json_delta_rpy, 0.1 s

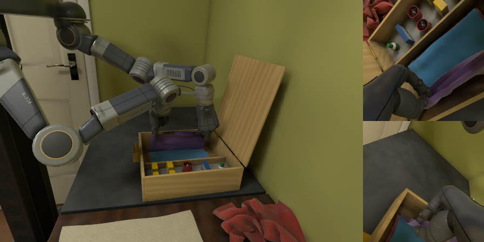R 448 29 102, 0 0 -100, -29 96 0, 2, tips 15 26 124, 19 40 121, 7 45 63, -10 43 56, -22 42 51. L 618 82 96, -6 55 -83, -31 78 54, 0, tips 12 -44 121, 26 -47 124, 6 -63 123, -10 -43 56, -22 -42 51. Base. Camera 581 -658 469, -5 91 -40, 100 8 5

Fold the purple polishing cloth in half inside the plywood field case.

{"right": {"position": {"x": 1.0, "y": -5.4, "z": -3.4}, "grip": 0.00}, "left": {"position": {"x": 1.0, "y": -4.8, "z": -1.9}}}
